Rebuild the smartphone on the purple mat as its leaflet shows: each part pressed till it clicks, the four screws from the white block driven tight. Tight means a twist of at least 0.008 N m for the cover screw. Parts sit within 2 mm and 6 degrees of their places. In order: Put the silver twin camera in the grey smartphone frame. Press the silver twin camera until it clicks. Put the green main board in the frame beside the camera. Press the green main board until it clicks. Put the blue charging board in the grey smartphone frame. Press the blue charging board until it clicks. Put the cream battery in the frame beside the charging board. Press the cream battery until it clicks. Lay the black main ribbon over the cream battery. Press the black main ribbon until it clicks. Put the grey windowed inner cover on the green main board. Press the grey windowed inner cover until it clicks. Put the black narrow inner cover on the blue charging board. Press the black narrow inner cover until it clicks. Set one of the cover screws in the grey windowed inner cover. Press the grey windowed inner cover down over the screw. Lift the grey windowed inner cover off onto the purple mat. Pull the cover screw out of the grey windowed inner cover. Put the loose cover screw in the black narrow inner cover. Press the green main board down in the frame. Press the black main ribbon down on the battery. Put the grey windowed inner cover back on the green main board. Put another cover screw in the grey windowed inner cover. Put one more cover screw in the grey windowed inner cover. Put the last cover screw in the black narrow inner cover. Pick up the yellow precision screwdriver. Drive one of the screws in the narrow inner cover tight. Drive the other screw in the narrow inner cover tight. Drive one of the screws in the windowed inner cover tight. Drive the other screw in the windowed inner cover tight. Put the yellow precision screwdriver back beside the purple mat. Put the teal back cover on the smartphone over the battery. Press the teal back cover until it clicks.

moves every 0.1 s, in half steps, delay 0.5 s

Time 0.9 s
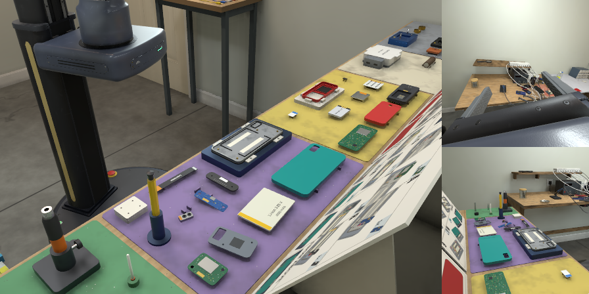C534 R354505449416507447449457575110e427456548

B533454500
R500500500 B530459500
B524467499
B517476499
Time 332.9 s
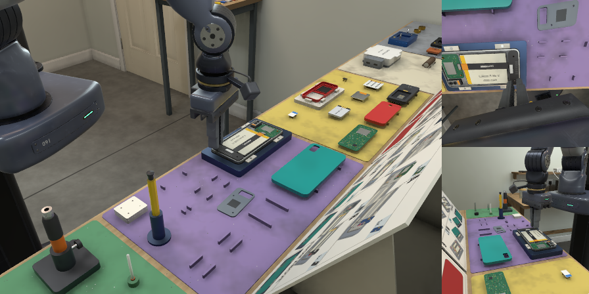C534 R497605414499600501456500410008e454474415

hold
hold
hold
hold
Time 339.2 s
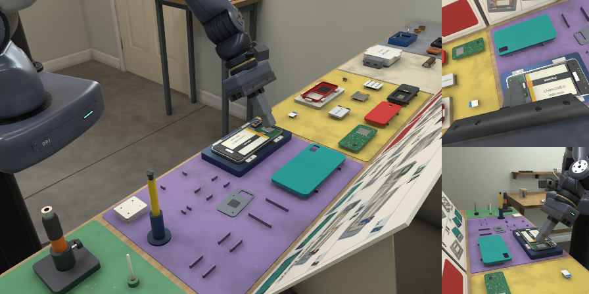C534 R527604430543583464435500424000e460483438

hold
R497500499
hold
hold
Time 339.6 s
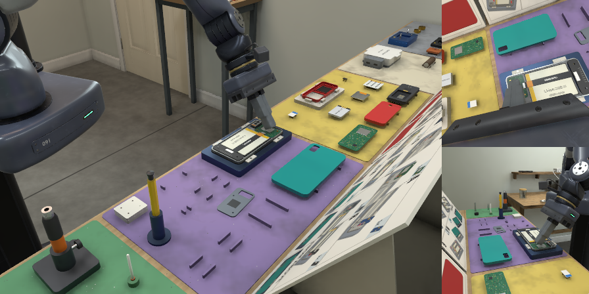C534 R527605430543583463435499424000e460483439

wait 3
R499498496
hold
R497498499
hold
hold
R497500499
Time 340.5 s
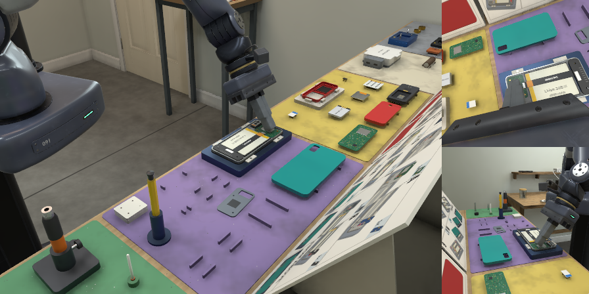C534 R527605430543583463435499424000e461484439

hold
R499500498
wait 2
R497502499
hold
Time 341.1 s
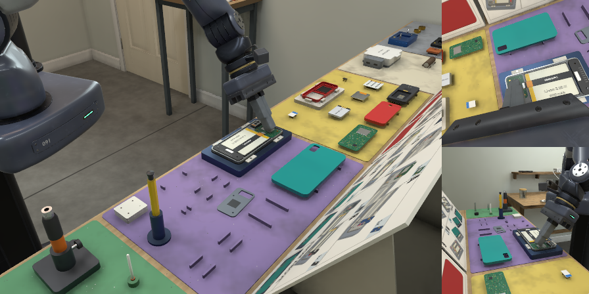C534 R527606430543582463435499424000e461484439

hold
R499504498
R499506498
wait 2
R497502499
R497498497
R490492489
R477486476
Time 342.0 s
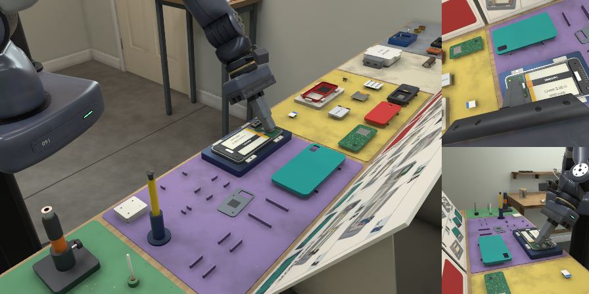C534 R526606430543582463435499424000e461484439

R463484458
R450488445
R457492453
R471498470
R486502484
hold
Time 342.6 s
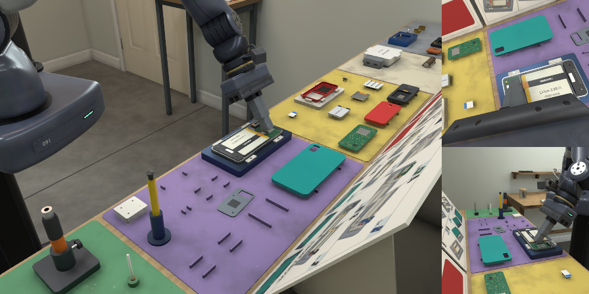C534 R524604427543582463435499424000e459482437

hold
hold
R497500499
R497502499
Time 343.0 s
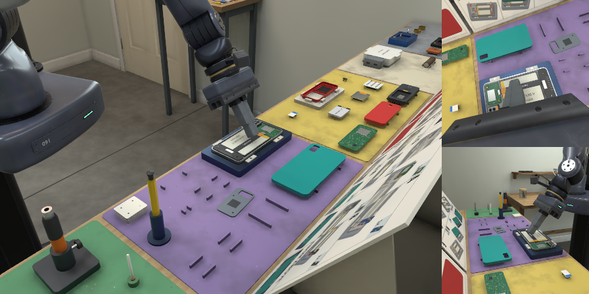C534 R516603418543582463435500424000e456477432

R498504501
R498504501
R497504499
R497504499
R499502498
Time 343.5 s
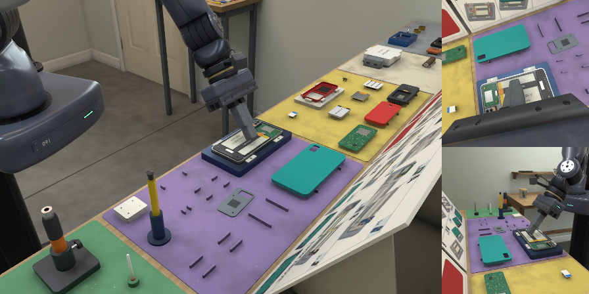C534 R516603417543582463435499424000e456478431

R499500498
R497500499
hold
hold
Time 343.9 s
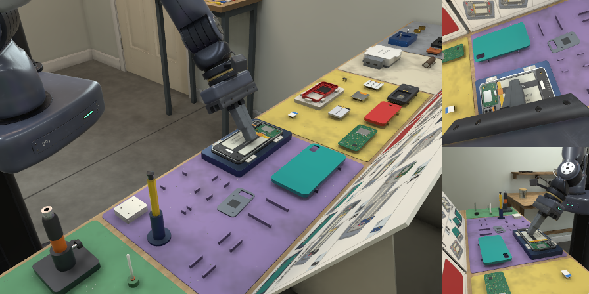C534 R515604417543582463435499424000e457478432

hold
R499500498
hold
hold
R499502498
hold
R497504499
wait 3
R499506498
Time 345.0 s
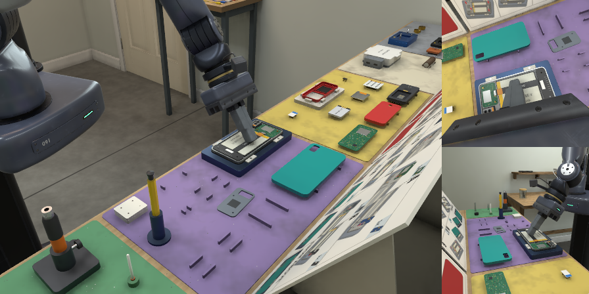C534 R516605417543582463435499424000e458479432

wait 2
R499500498
R499496496
R497492491
R492488477502498499540
R489486447502496499540
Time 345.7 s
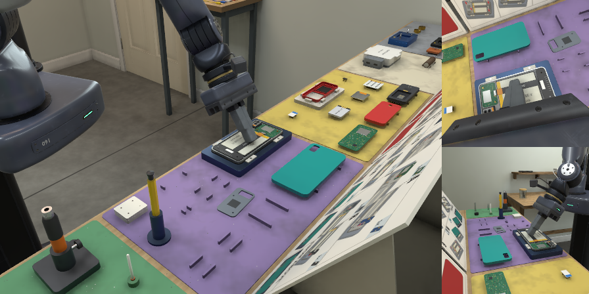C534 R516605417543582463435499424000e458479432

R483490417500494500540
R479496397500494500540
R477500387500494500540
R478504389500494500540
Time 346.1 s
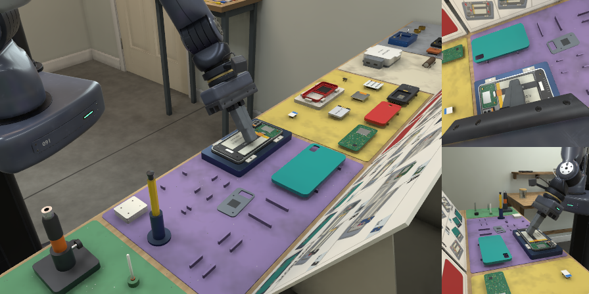C534 R515604416543583463435499424000e457478431

R479508404500494500540
R484510432500494500540
R491508459
R496504482
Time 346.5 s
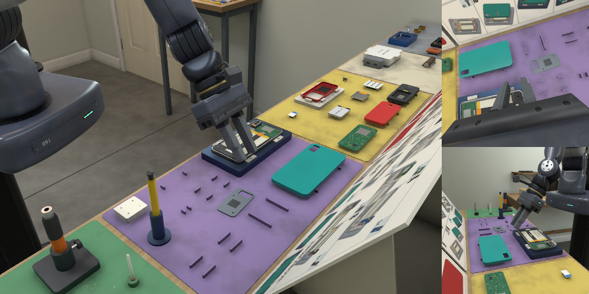C534 R512603397544583466439500421030e455475419

hold
hold
hold
hold
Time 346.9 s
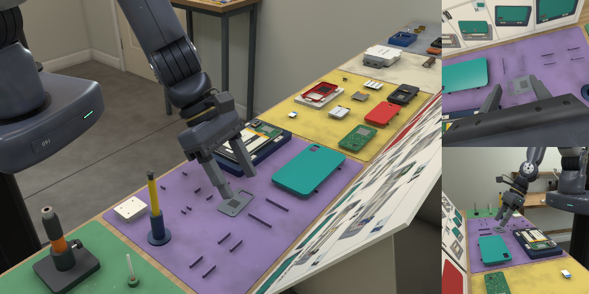C534 R508605378546583468442500418066e454476404

hold
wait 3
R500504500
R500510500
R497516499
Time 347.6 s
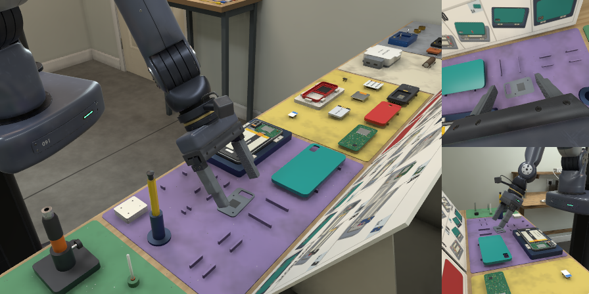C534 R508605377546583468442500418084e454477403

R497520499
R497518499
R497514499
R497510499
R498506501
hold
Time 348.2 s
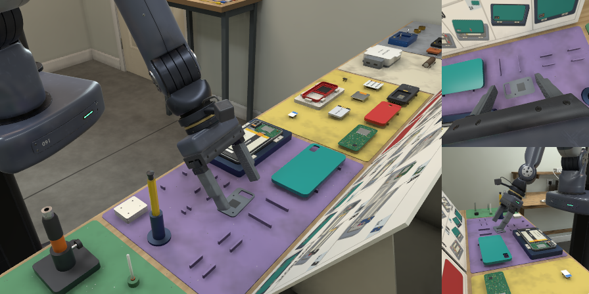C534 R509607377546583468442500418084e456478402

R498500501
hold
hold
R498500501500500500496
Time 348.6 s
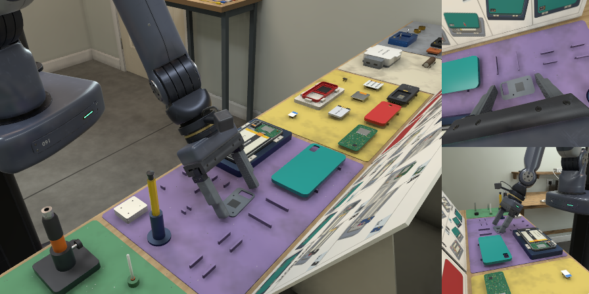C534 R508611377546583468442500418084e458481402

hold
R497500499500500500496
hold
R499500498500500500496
hold
R500500500500500500496
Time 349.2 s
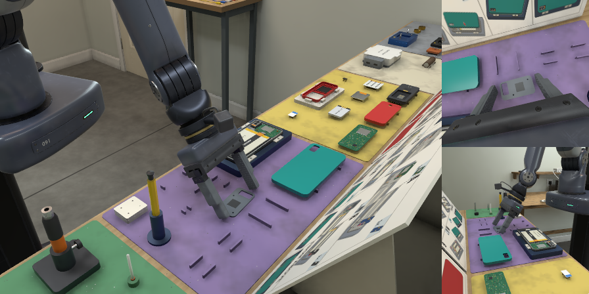C534 R508611377546583467442500418080e459481402

hold
R499500498500500500496
hold
R499500498500500500496
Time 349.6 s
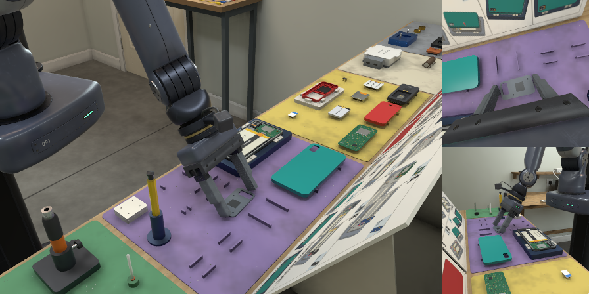C534 R508611377546583467442500418073e459481402

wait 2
R500496500
R498494501500500500505
R498490501
R497486499
R496486499500504500500
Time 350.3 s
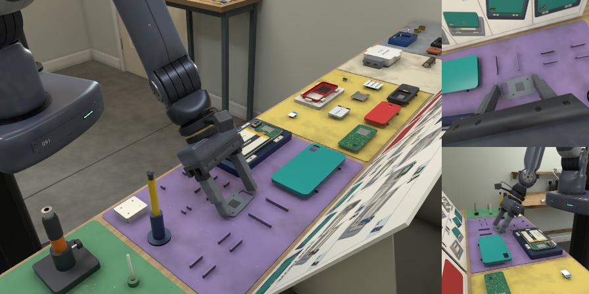C534 R508611377546583468443500418071e458481402

R494486502499510498500
R489484506499520498500
R482482508500532500500
R477482512500544500500
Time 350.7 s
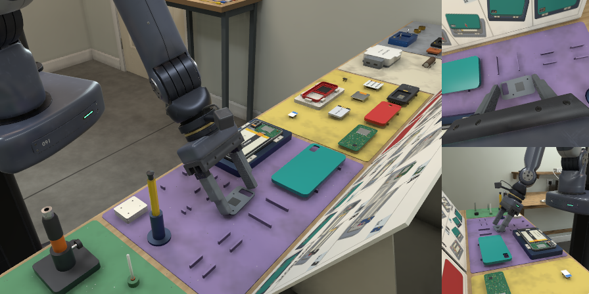C534 R508609377546583467443500418071e458480402

R473480515500554500500
R471480522500566500500
R469480527500574500500
R470478535500582500500
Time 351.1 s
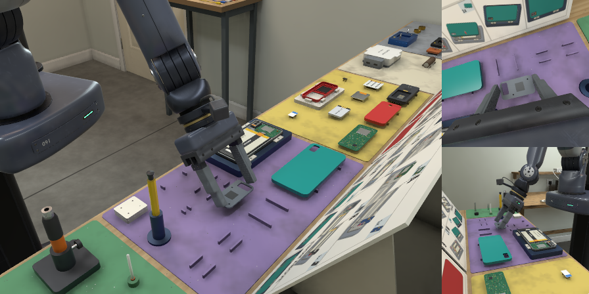C534 R507606378542582462433500426071e456478404

R471478541500586500500
R475478546503590501500
R480478549503590501500
R485480551500588500500
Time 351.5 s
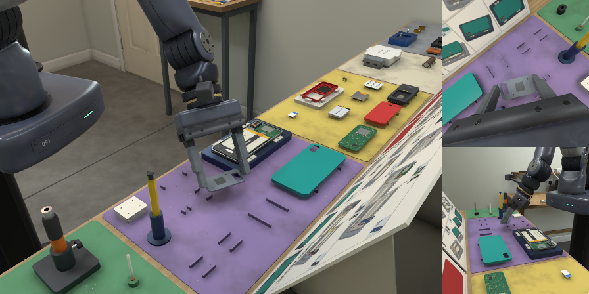C534 R501602382522582448408500462071e455476413

R490484552500590500500
R494484552500592500500
R499486553500592500500
R504488551500590500500
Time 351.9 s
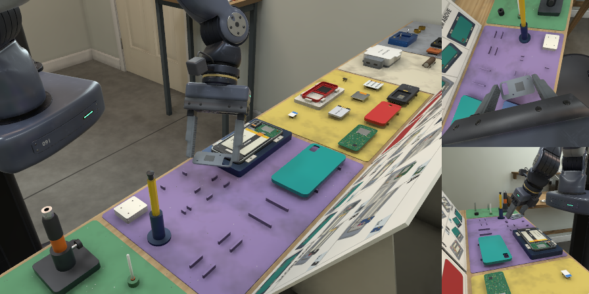C534 R496597392486583446403500526071e457477421

R509490552500590500500
R513494551500590500500
R516496549500590500500
R522500547500592500500
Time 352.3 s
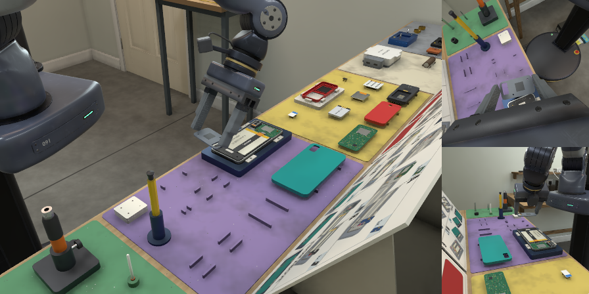C534 R494593404455583467441500581071e462482421

R525502544499592498500
R528504541499592498500
R532506538500592500500
R536508532500592500500
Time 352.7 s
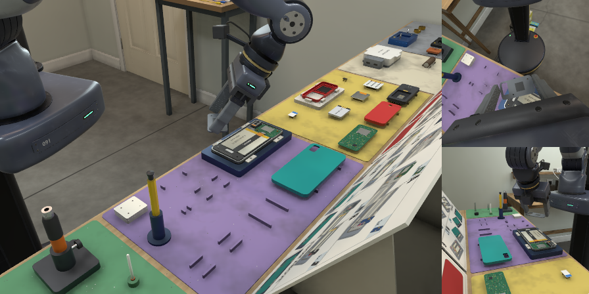C534 R496591416444583503504500600071e466487417

R539510529500592500500
R542514524499592498500
R542516518497590499500
R543518509498592501500
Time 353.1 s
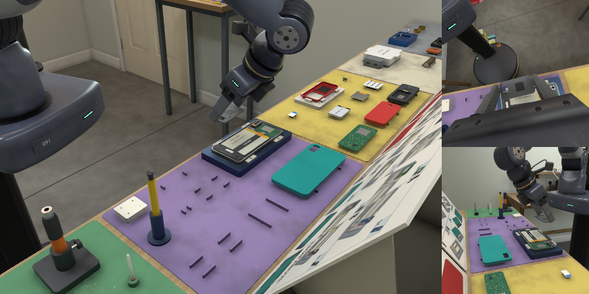C534 R502592427458583537566500575071e465487412

R546520504500592500500
R544524498499584498500
R537524492497574499500
R527520491498556501500
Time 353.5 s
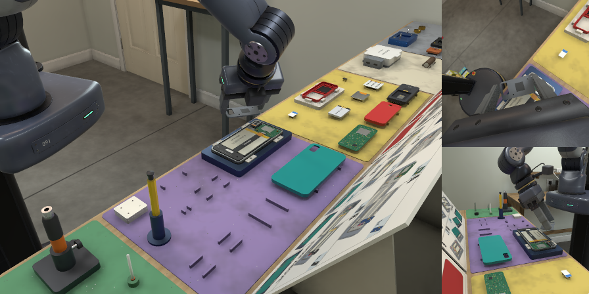C534 R511595434491582556599500517071e462483409

R514512491498534501500
R506506494500516500500
hold
hold
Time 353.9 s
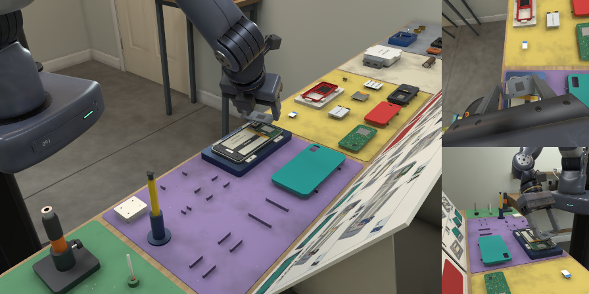C534 R521599436526582551589500454071e460480410

hold
hold
R497502499
R497504499
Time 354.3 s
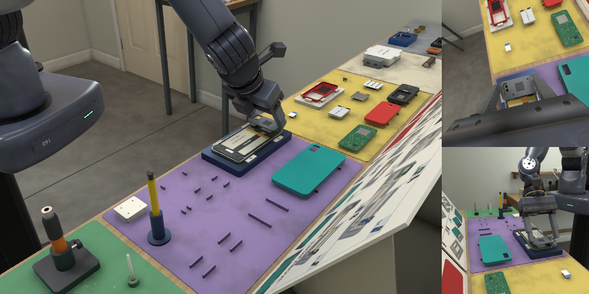C534 R525602435536583543576501435071e460481413

R499504498
R499504498
R499506498
R497504499
R497502499
hold
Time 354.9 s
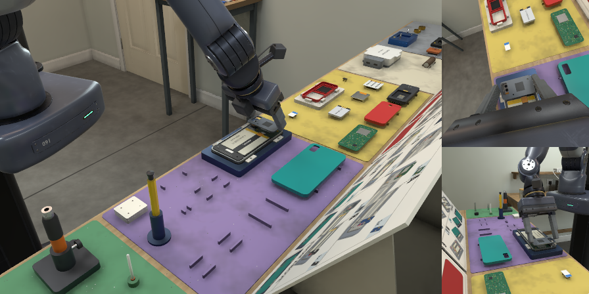C534 R525603434536583543576501435071e461481412

hold
hold
hold
hold
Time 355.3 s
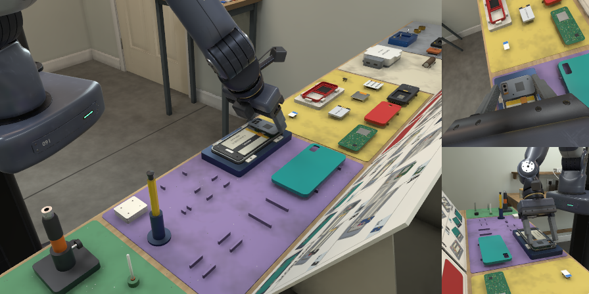C534 R525604434536583543576501435071e461482412

hold
hold
R496500501500498500500
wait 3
R500500500
R500502500
hold
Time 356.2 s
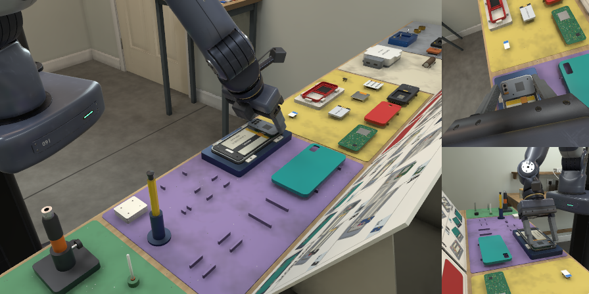C534 R525604434536583544577501436071e462482412

R497500499
hold
hold
hold
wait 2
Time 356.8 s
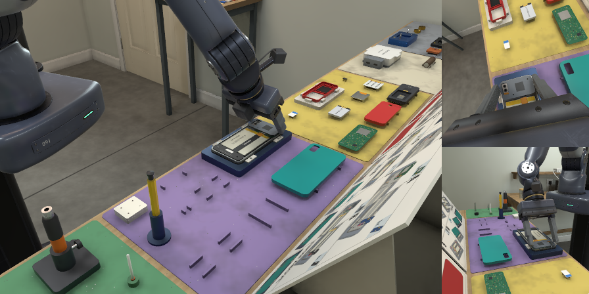C534 R525605434536583544577501436071e462483412

hold
hold
hold
hold
hold
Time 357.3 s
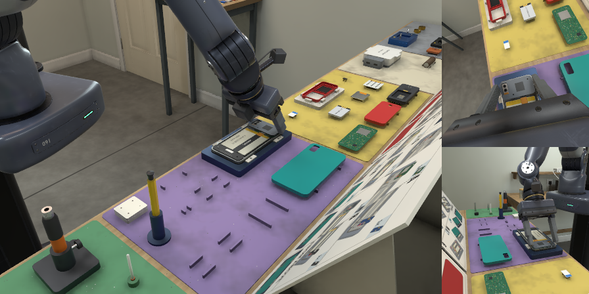C534 R525605434536583544577501436071e462483412

R497498499
R497498497
hold
hold
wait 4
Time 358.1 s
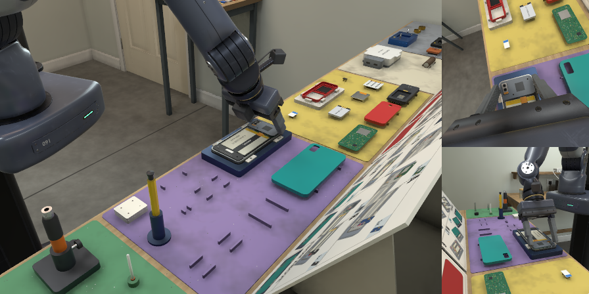C534 R525605434536583544577501436071e462483412

hold
hold
hold
R498498501
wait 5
R499498498500500500514
R499498498500500500506
hold
hold
R498498501
R498494501
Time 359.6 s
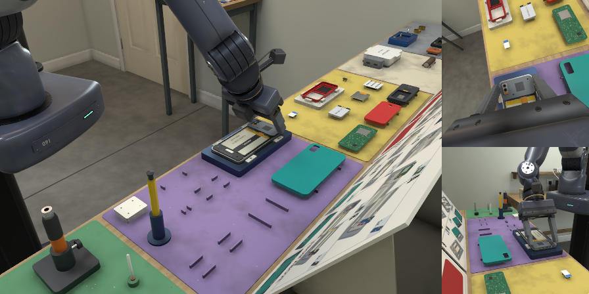C534 R525605434536583544577501436071e462483412

R497492499
R497492499
R497494499
R498496501
hold
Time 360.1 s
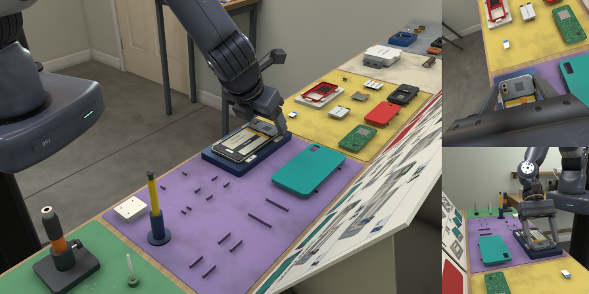C534 R525605434536583544577501436077e462483412

hold
R497498499499500498496
hold
R497498499500500500496
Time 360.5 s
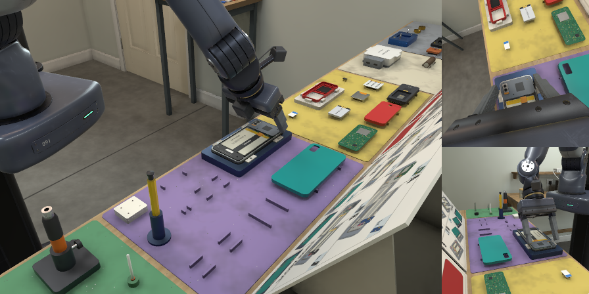C534 R525604434536583544577501436077e461482412

hold
R498498501500500500496
hold
R497498499500500500496
hold
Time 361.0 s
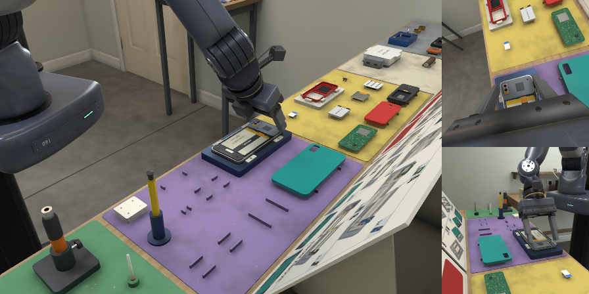C534 R525603434536583543577500436073e461482412

R499498498500500500496
hold
R498500501500500500496
hold
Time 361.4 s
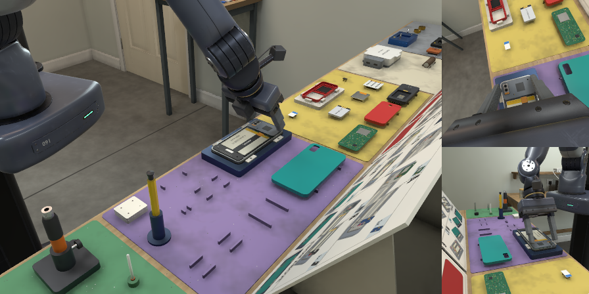C534 R525603434536583543577500436065e461482412

R497498499500500500496
R497498499
R497498499500500500496
hold
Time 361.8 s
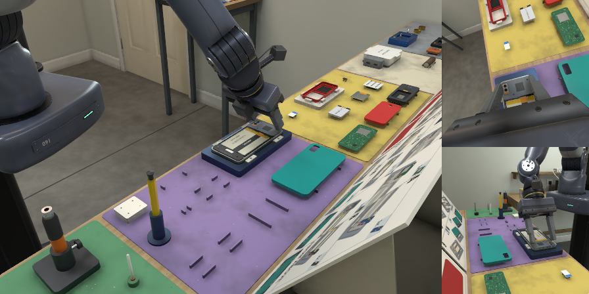C534 R525603434536583543577500436057e461482412

R497498499500500500496
hold
R498498501499500498496
hold
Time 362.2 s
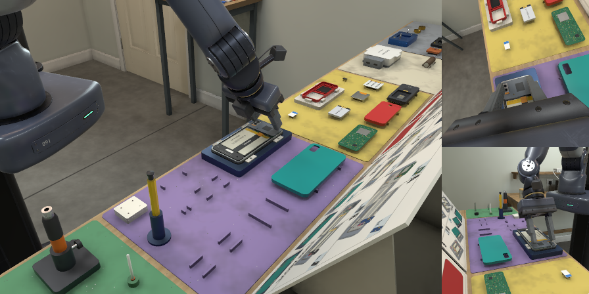C534 R525603434536583543577500436049e461482412

R497498499500500500496
hold
R499498498502500499496
hold
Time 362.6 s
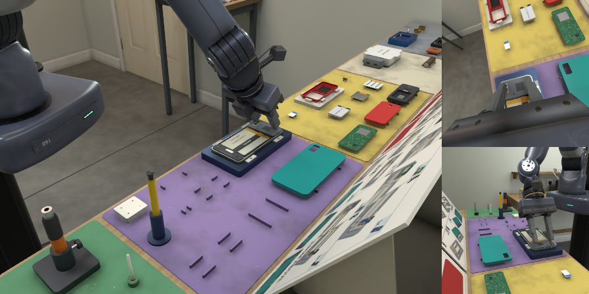C534 R525603434535583543577500436041e461482412

R498500501500500500496
hold
R498498501500500500496
hold
